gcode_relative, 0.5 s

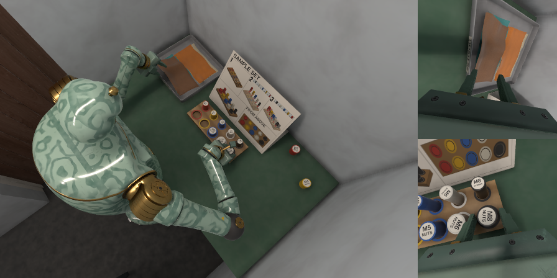R 438 -217 49, 57 -6 -82, -9 -100 1, 52. L 445 313 139, 52 -3 -85, 85 -8 52, 45. Base. Camera 149 -416 1164, 21 26 -94, 76 -66 -1

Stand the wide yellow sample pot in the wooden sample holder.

T1 G91 G1 X3.9 Y-10.4 Z38.3 A0.1 B-0.1 C-1.0 S51.5
